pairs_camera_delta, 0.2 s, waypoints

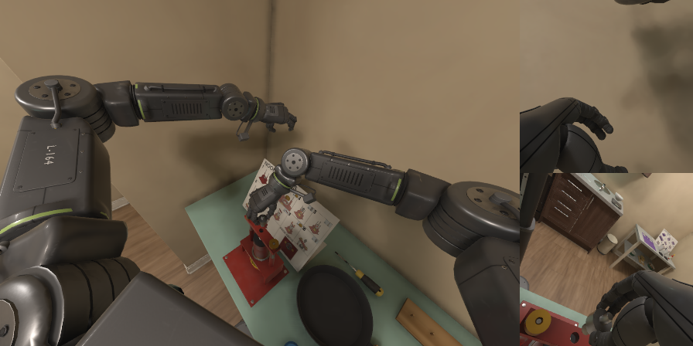R 8 132 505, 0 72 70, -93 25 -25, 21, tips 12 22 104, 20 56 105, 5 55 105, -9 36 47, -18 35 43. L 72 -147 569, 27 17 95, -96 14 25, 41, tips 12 -13 105, 20 -66 106, 5 -66 105, -8 -34 55, -18 -33 50. Base. Camera 802, 0 -71 -70

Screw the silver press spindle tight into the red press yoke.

R: position x=-6 y=+10 z=+13 rotation rx=+0.4 ry=-4.6 rz=-4.6 grip=-15 thumb thumb_x=+3 thumb_y=+18 thumb_z=-5 index index_x=-2 index_y=-11 index_z=-3 middle middle_x=+0 middle_y=-7 middle_z=-2 ring ring_x=+0 ring_y=+0 ring_z=+0 little little_x=+1 little_y=-1 little_z=+1 | L: position x=+0 y=+0 z=+0 rotation rx=+0.1 ry=+0.0 rz=+0.1 grip=-1 thumb thumb_x=+0 thumb_y=+0 thumb_z=+0 index index_x=+0 index_y=+0 index_z=+0 middle middle_x=+0 middle_y=+0 middle_z=+0 ring ring_x=+0 ring_y=+0 ring_z=-1 little little_x=+0 little_y=+0 little_z=+0 | base forward=+0 left=-1 turn_left=+0.0
